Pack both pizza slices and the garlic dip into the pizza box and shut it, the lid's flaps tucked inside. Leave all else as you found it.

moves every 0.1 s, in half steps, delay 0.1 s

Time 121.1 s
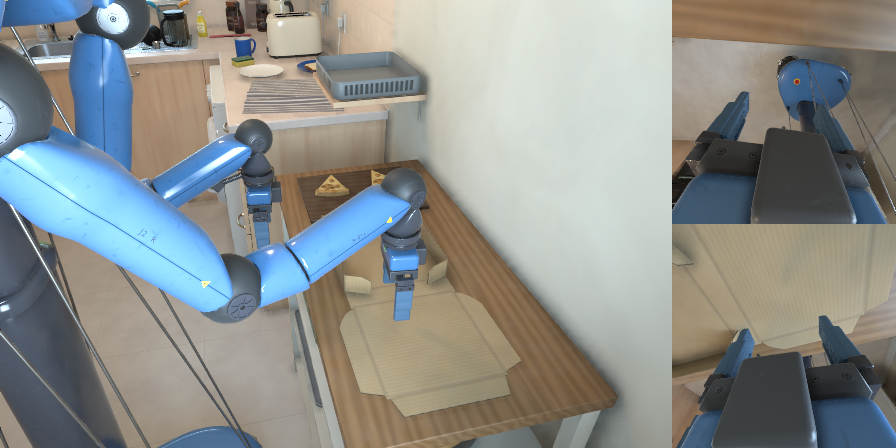C533 R524658428500600500509500400094e458614385 L456658484500600500509500400094e385625457

hold
R500494500 L500494500
R500482500e500482500 L500482500e500482500
R500470500e500466500 L500470500e499466498
R499470498e500466500 L500470500e499464498
R499480498e499480498 L499482498e499480498
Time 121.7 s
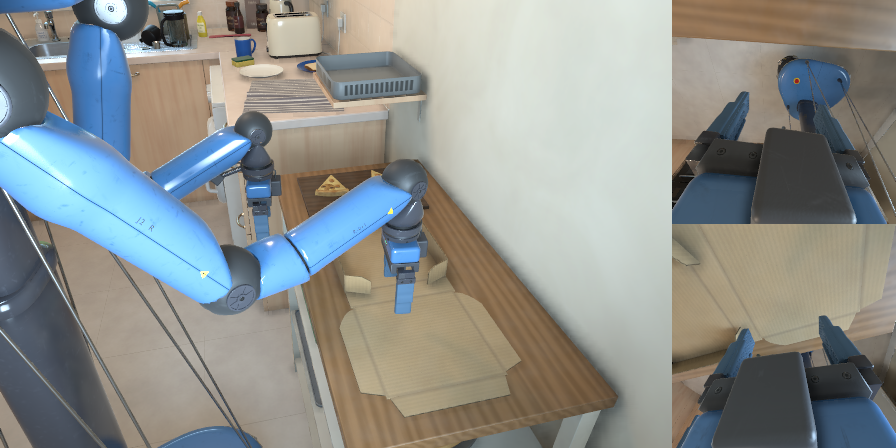C533 R524653428500600500509500400094e458608385 L456653484500600500509500400094e385619457

hold
L500498500
hold
hold
hold
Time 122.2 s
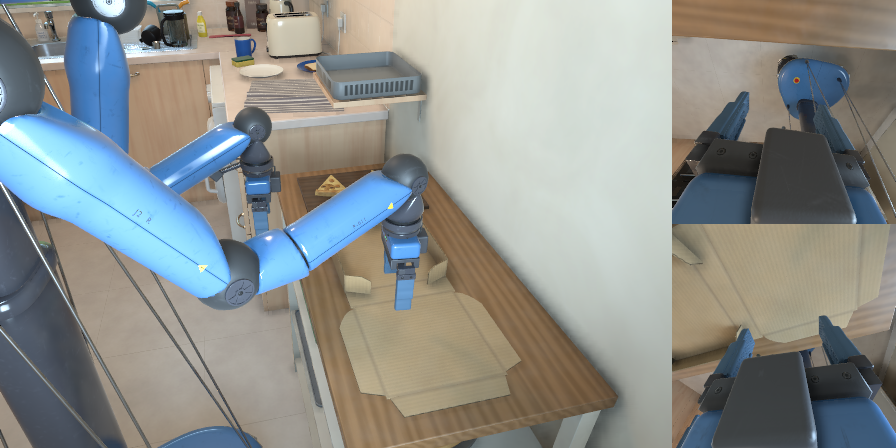C533 R524652428500600500509500400094e458607385 L456652484500600500509500400094e385618457

B501503502
B504513506
B509528512
R501502510 B513540518
B515549522
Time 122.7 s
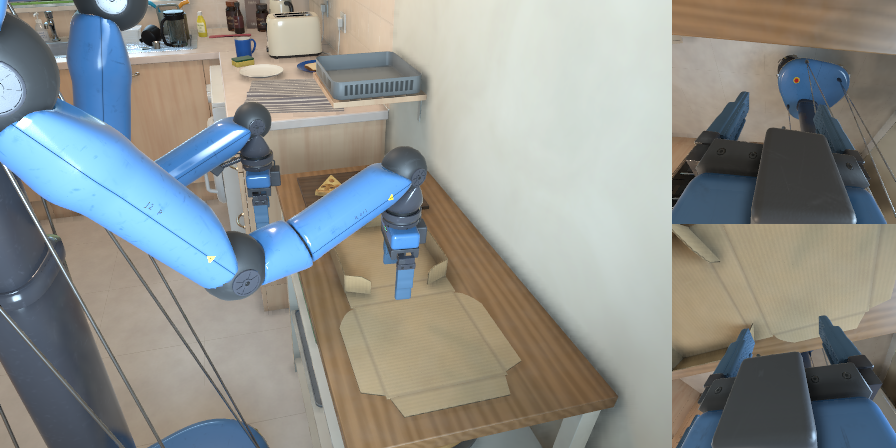C533 R525652442500600501513501401094e462607398 L455651496500600501513501401094e386618468

B516553524
B517554524
B515549522
B512540518
B509528513
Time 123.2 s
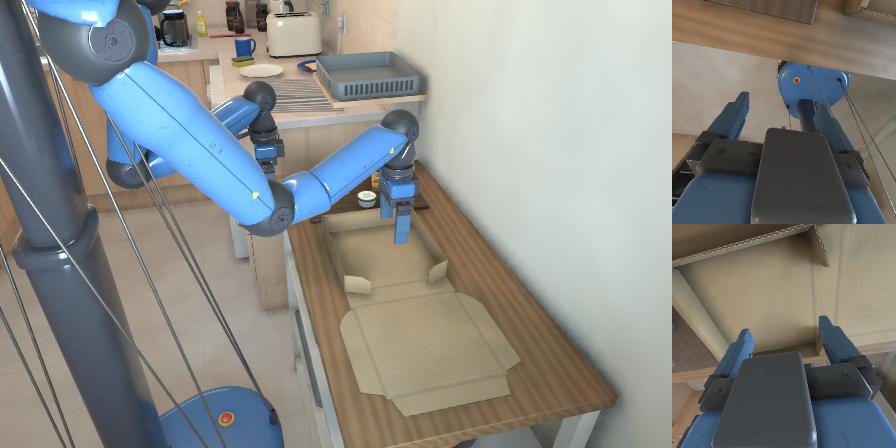C533 R528652484500600499521499402094e467607432 L453652532500600499521500402094e386618495

B505514507
hold
hold
hold
hold
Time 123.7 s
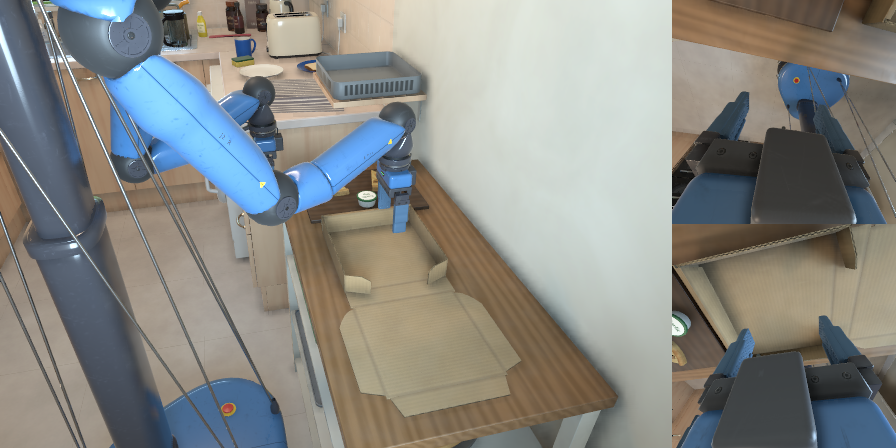C533 R528652487500600500522500403094e468607437 L452652534500600500522500403094e386618498

hold
R501500502 L502502509500504500500
R504502475 L517504517502520496500
R511506443 L532506525505536493500
R517508416 L542508532506550495500
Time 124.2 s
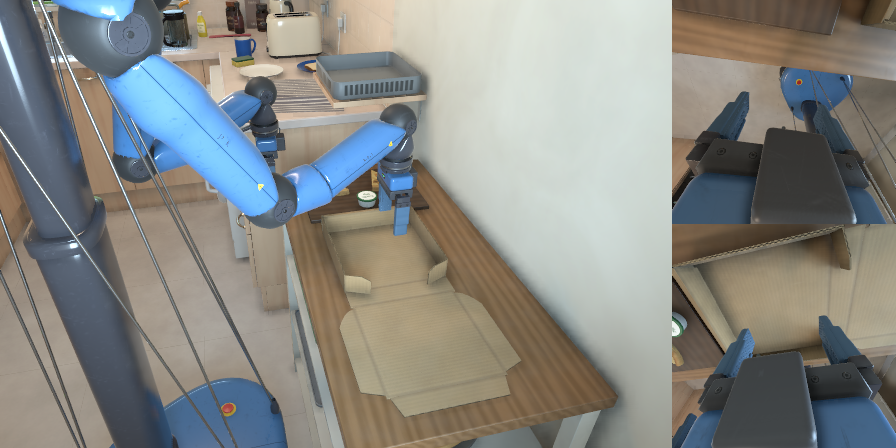C533 R529653482500600500522500403094e467609434 L456653539503600501508501400094e389619500

R519510401 L547510538504558499500
R519510398 L548512543501560502500
R520510399 L547512544501562504500
R520510399 L545512545501562504500
R518510399 L547512544500560503500
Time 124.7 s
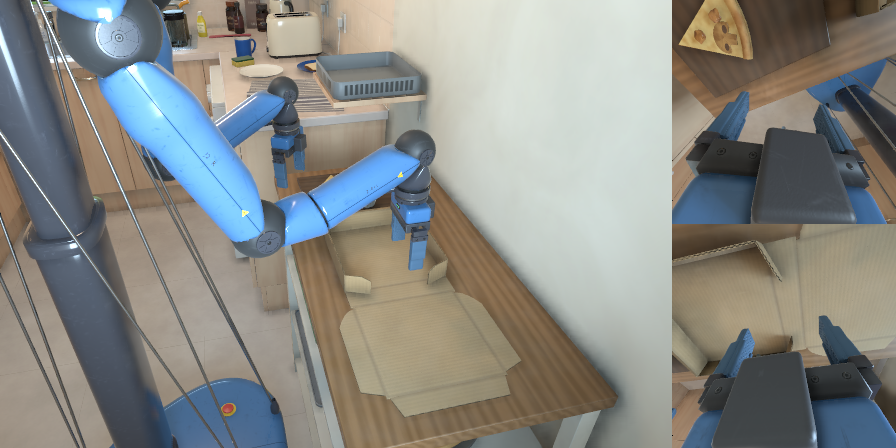C533 R534656454500600500522500403094e464614420 L469657550502600501451502413094e404622508

R518510396 L547510541498560504500
R519510395 L546510540498560504500
R521510396 L547510541501560502500
R520510399 L547510544502560499500
R518510399 L547512544500562500500
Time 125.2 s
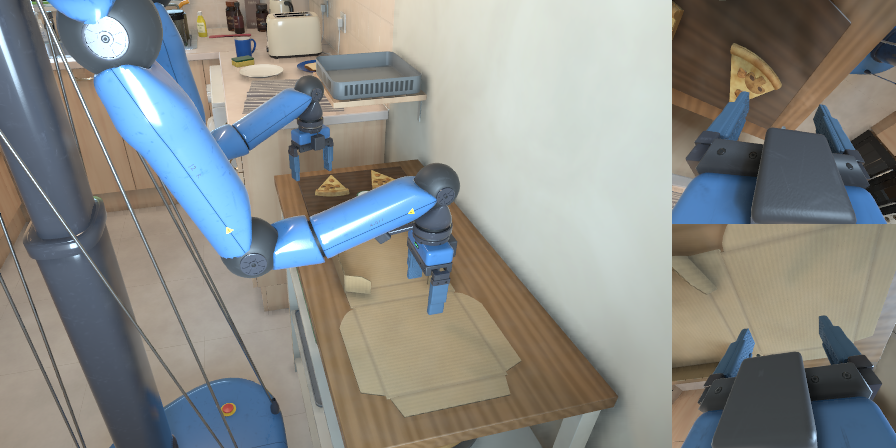C533 R539658425500600501522501403094e462616411 L483660561500600500411500454094e419621518

R519510398 L547512544500560500500
R519510398 L542508538502552499500
R519510401 L534506529502544499500
R517508416 L520504517502526499500
R511504437
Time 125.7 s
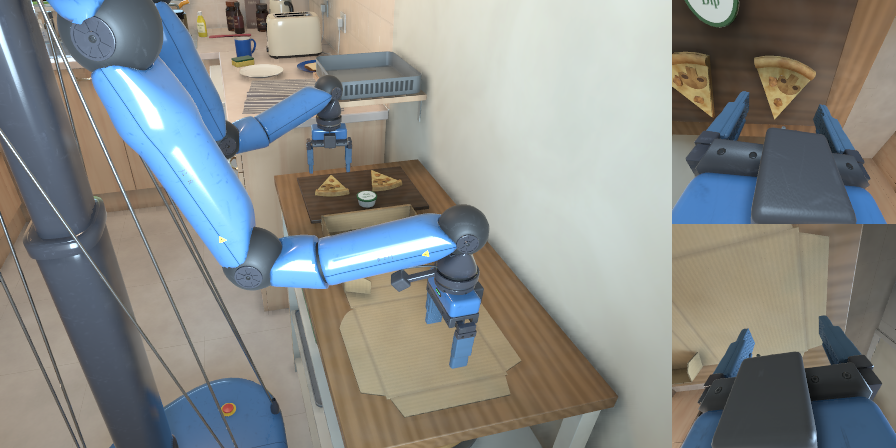C533 R544661398500600501522501403094e465615403 L493662570499600500400499497094e429618525

R506502465
R502500487
L498500501500500500500
hold
hold
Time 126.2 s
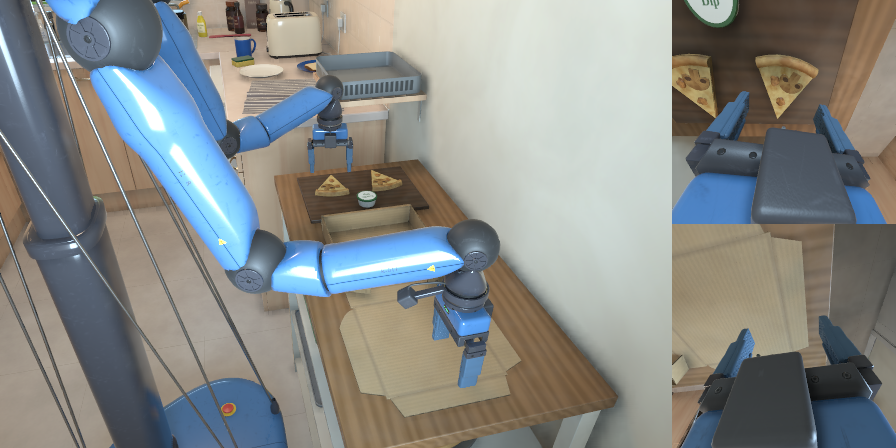C533 R544662394500600500522500403094e466615401 L493662571500600500400500497094e429618525

hold
L499498498
L499498498
hold
R499498498
hold
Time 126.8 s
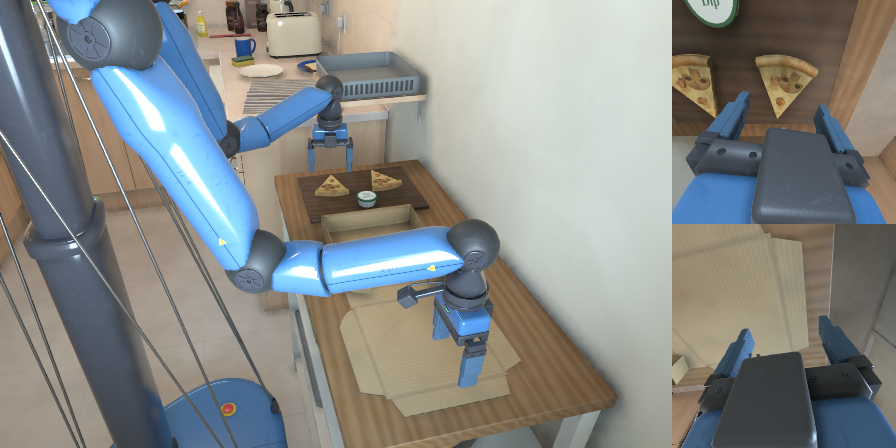C533 R544662393500600500522500403094e466615401 L493662570500600500400500497094e429618525

hold
hold
L500514500
L502530499
L502540499
L500544497
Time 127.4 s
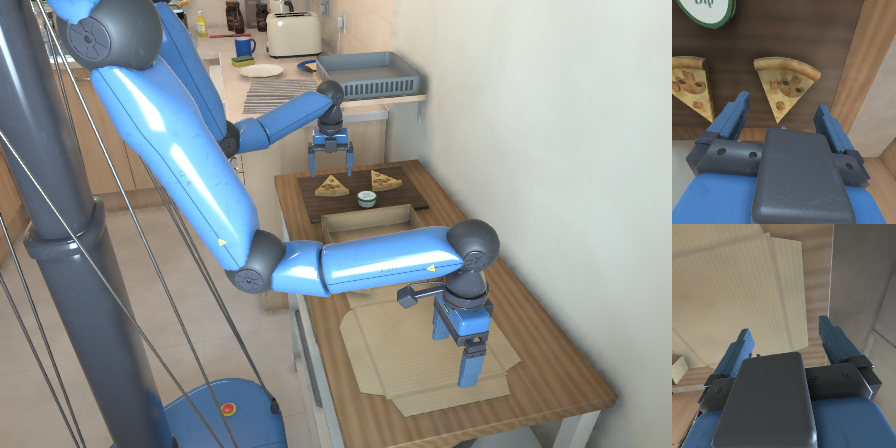C533 R544662393500600500522500403094e466615401 L493668570500600500400500497094e428618525

L500540497
L502532499
L500518500
hold
hold
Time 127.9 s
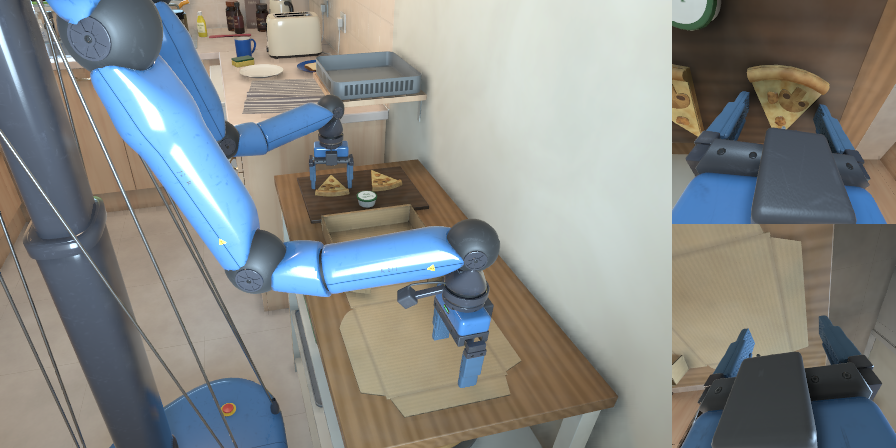C533 R544662393500600500522500403094e466615401 L493675570500600500400500497094e428618524

L500498500500500500460
L500498500500500500460
L500498500500500500460
hold
L500500500500500500460
L500500500500500500490
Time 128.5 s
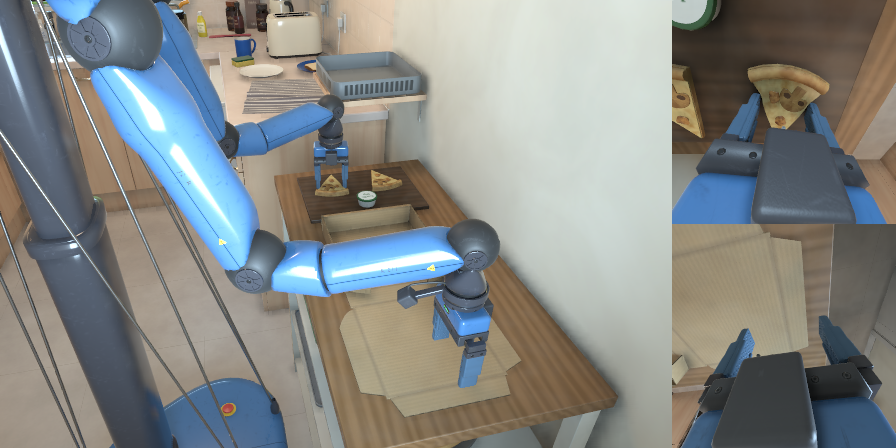C533 R544662393500600500522500403094e466615401 L493675570500600500400500497051e428618524

L500500500500500500490
L500500500500500500490
L500500500500500500490
hold
L500500500500500500503
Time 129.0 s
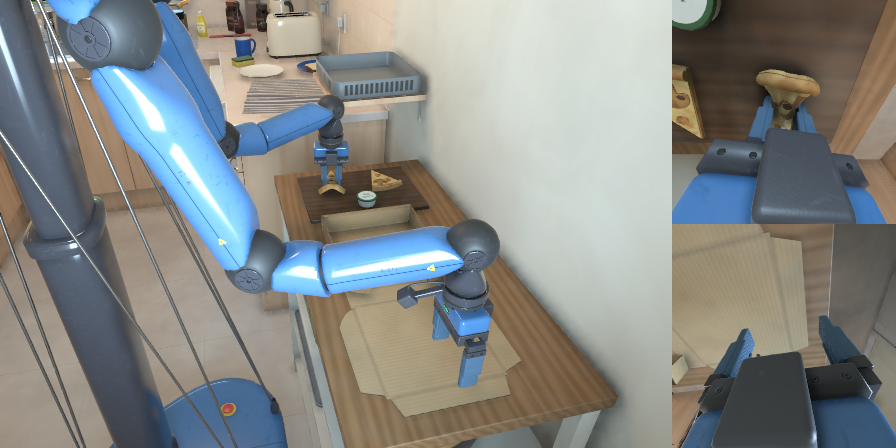C533 R544662393500600500522500403094e466615401 L493675570499600500400499497031e428618524

hold
hold
hold
hold
hold
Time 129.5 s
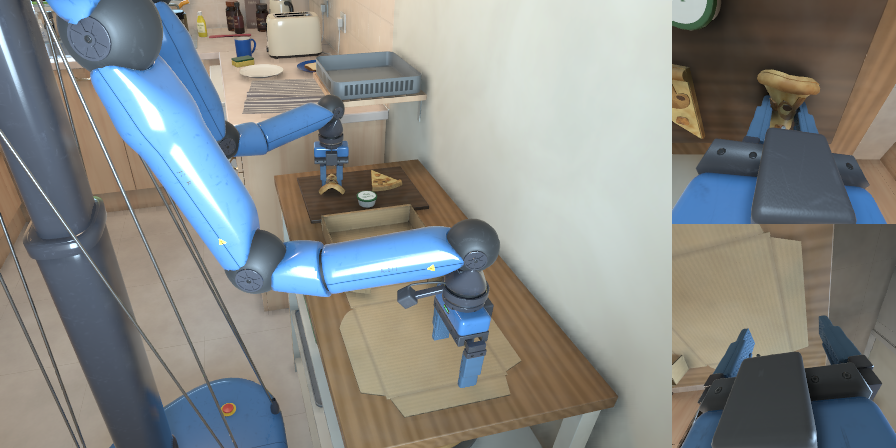C533 R544662393500600500522500403094e466615401 L493675570499600500400499497034e428618524

hold
hold
L499498498
hold
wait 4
L499474498
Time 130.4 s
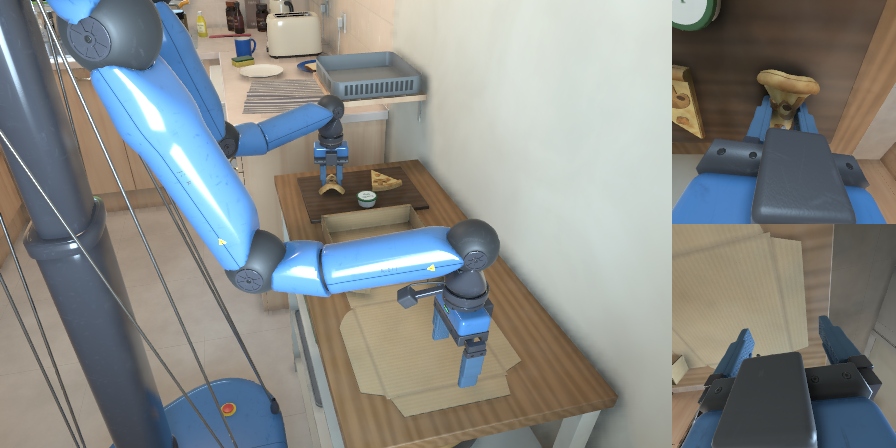C533 R544662393500600500522500403094e466615401 L493675570499600500400499497034e428618524

L502446493
L512428474500502500500
L521426452500504500500
L531446430500506500500
L537470412498508501500
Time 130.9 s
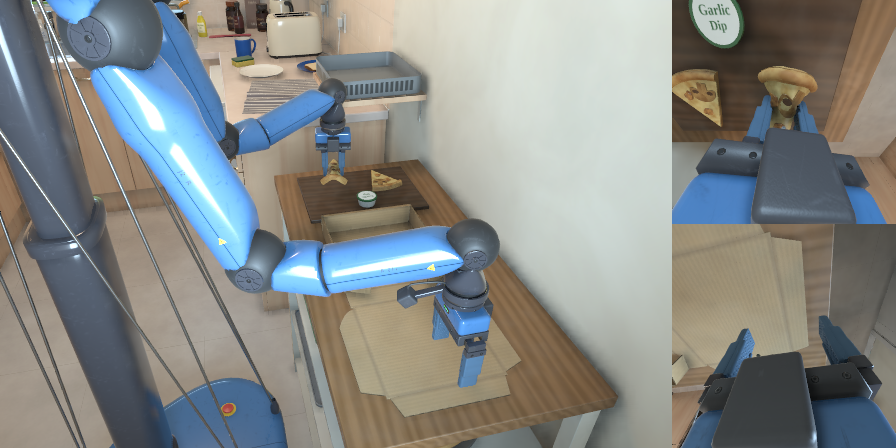C533 R544662393500600500522500403094e466615401 L497660562500600501400500499034e429618522

L540488406498508501500
L541496405499508498500
L542500402499508498500
L540500403498508501500
L540500403498508501500
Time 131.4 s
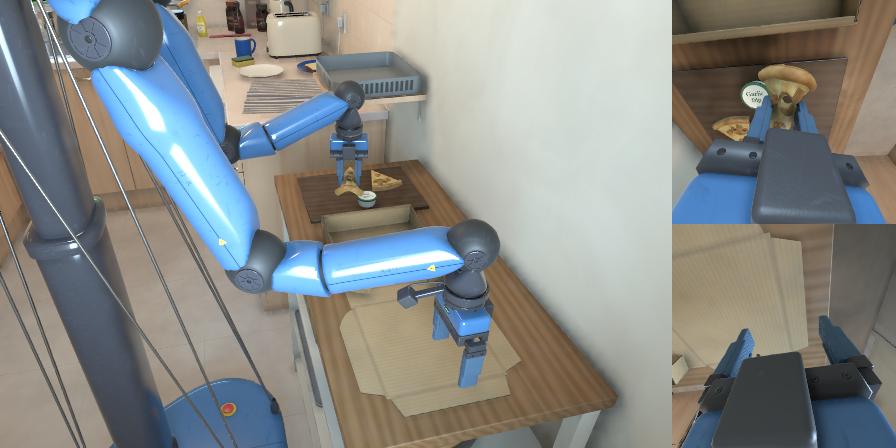C533 R544662393500600500522500403094e466615401 L507657536500600501400500507034e433618516

L542500402499508498500
L543500404499508498500
L541498405499510498500
L541498405499510498500
L540500403498508501500
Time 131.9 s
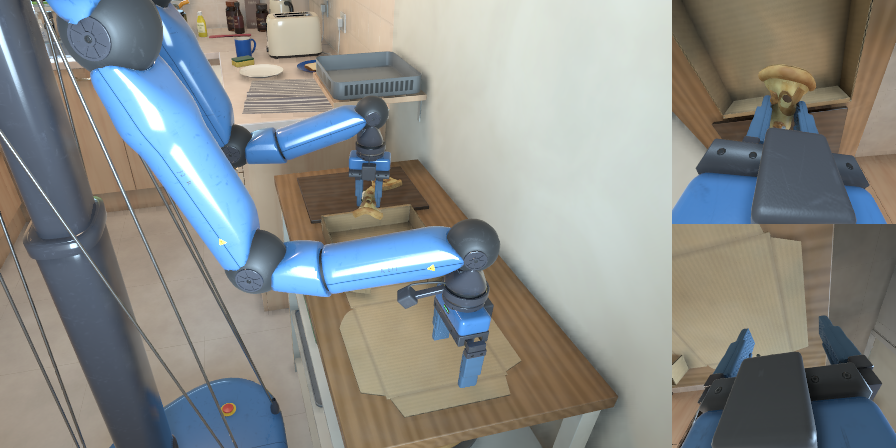C533 R544662393500600500522500403094e466615401 L519657509500600501401500515034e442615509

L540502403498508501500
L541506408499508498500
L533510426499506498500
L522510446499504498500
L512506471
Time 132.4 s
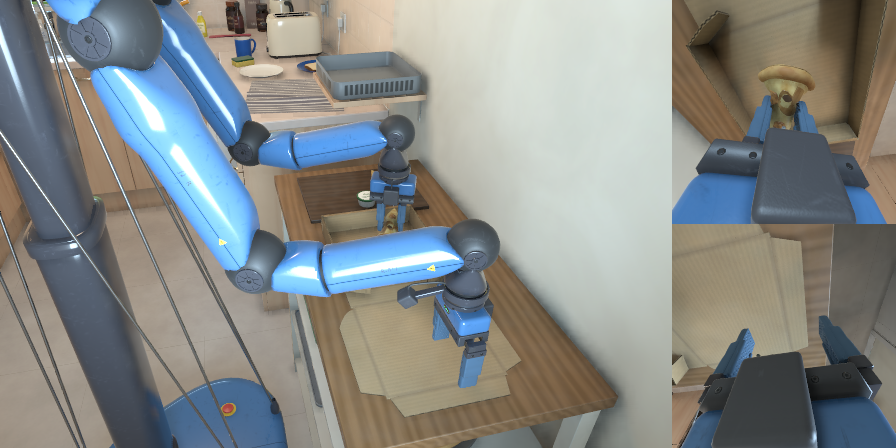C533 R545662393500600500522500403094e466615401 L529659485499600501402499522034e452609500

L505502490
hold
hold
hold
hold
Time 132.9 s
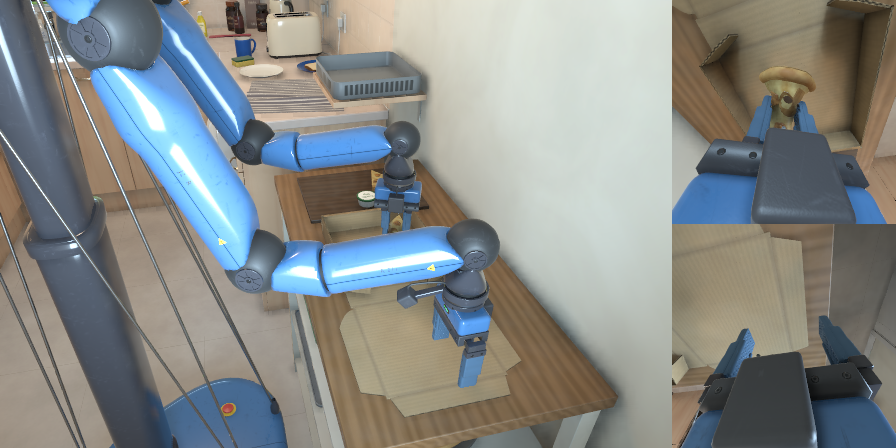C533 R544662393500600500522500403094e466615401 L530660482500600500402500522034e452609500

L500516500
L498538501
L498554501
L500560503
L500556500
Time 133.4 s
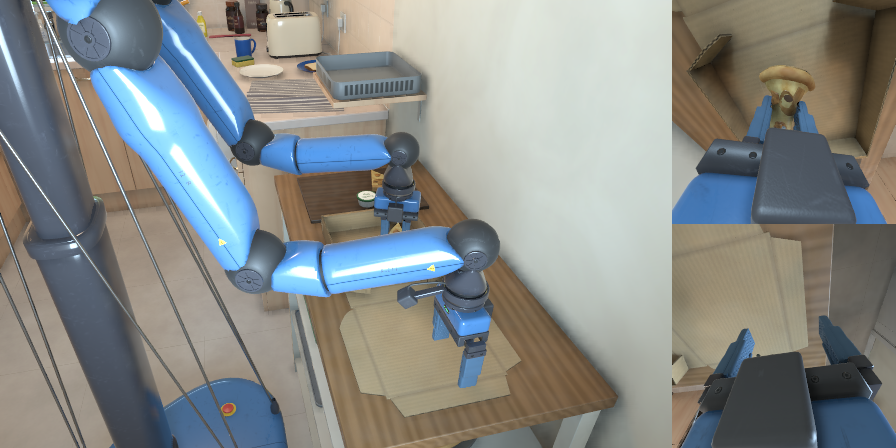C533 R544662393500600500522500403094e466615401 L530669483500600500402499522034e452609500

L500544500500500500540
L500522500500502500540
L498506501500500500540
L499500498499500498540
L499498498500500500535
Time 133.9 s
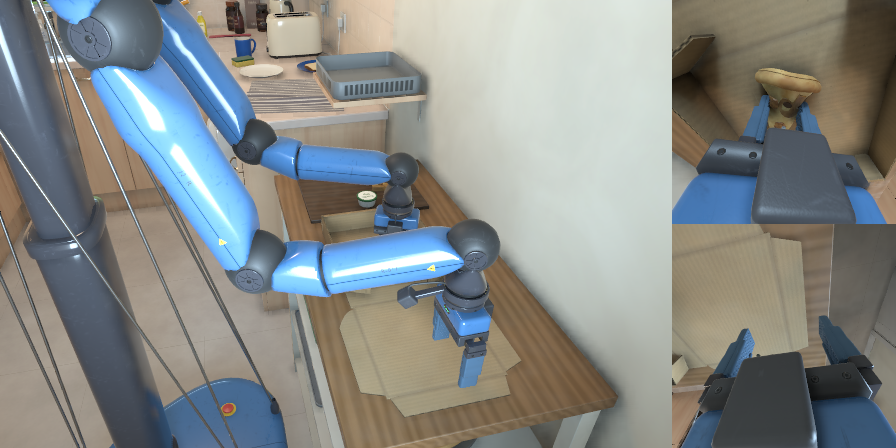C533 R544662393500600500522500403094e466615401 L530677483499600500403499522054e452609500

hold
hold
hold
L498500501
hold
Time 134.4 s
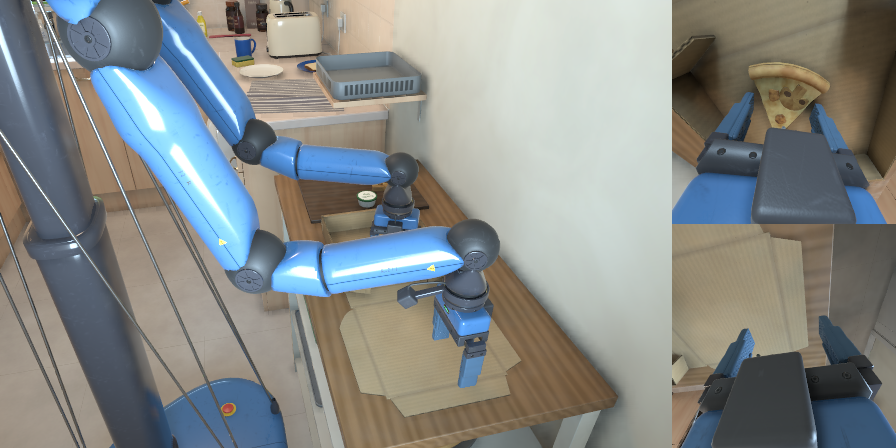C533 R544662393500600500522500403094e466615401 L530677483499600500403499522082e453609500

hold
hold
L500474500
L501446504
L501432528500498500500
L499434557500494500503
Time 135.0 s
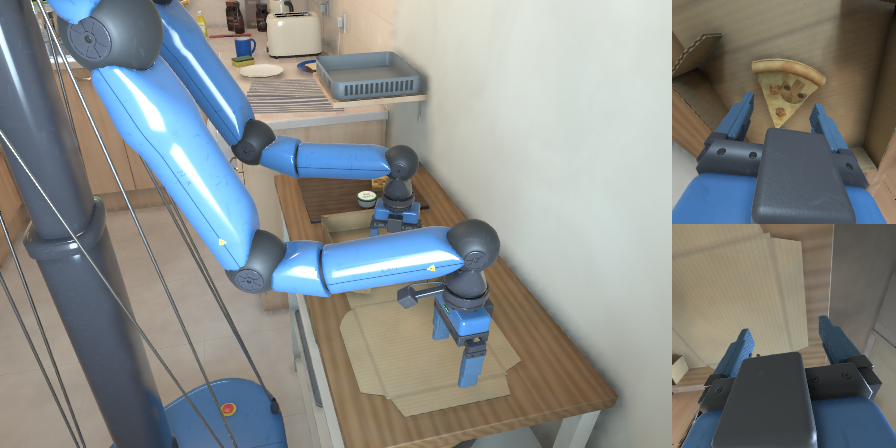C533 R544662393500600500522500403094e466615401 L530669484499600500403499522082e452609501

L498452582500488500500
L498474598500484500506
L498490603500482500500
L498498603500480500503
L498502603501480502500
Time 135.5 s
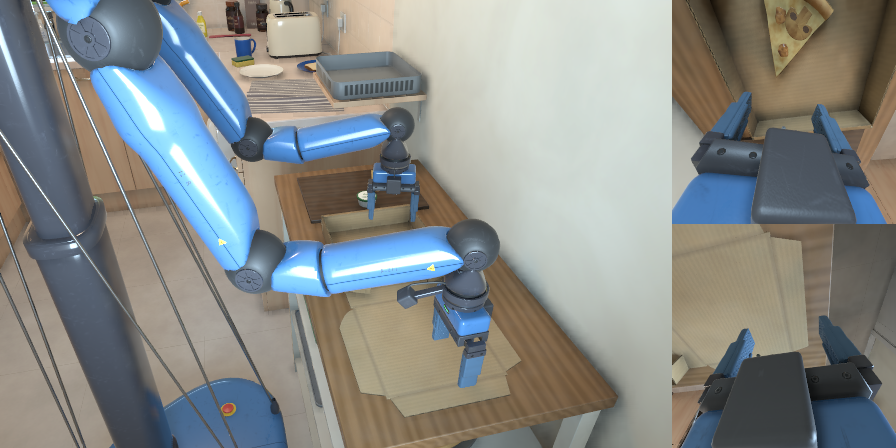C533 R544662393500600500522500403094e466615401 L530660508500600500400500509091e450611511

L499502605501480502500
L501500603500480500500
L499500602502480499503
L499502605503480500500
L499502605500480500500
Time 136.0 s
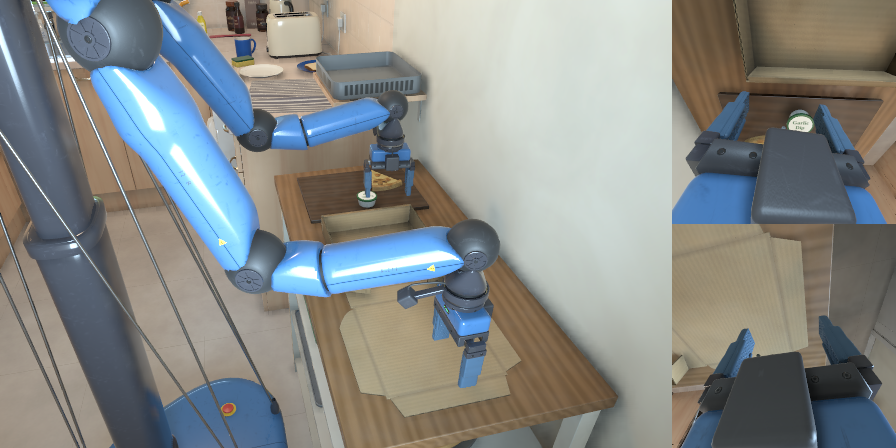C533 R544662393500600500522500403094e466615401 L530661537500600500401500489094e453608521

L498502603500480500500
L498502603502480499500
L498502603503480500500
L499502599501480502500
L501502582500484500500
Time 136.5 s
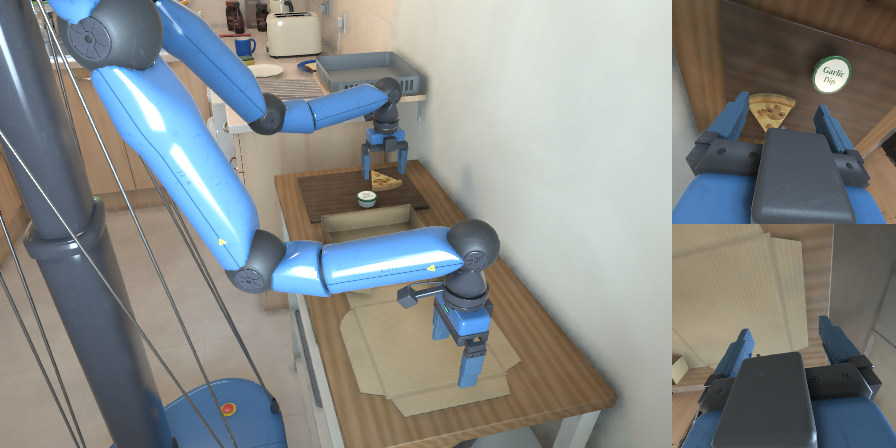C533 R544662393500600500522500403094e466615401 L530662566499600500405499470094e458602535

L499500562502488499500
L499500533
L501498510502498499500
hold
hold
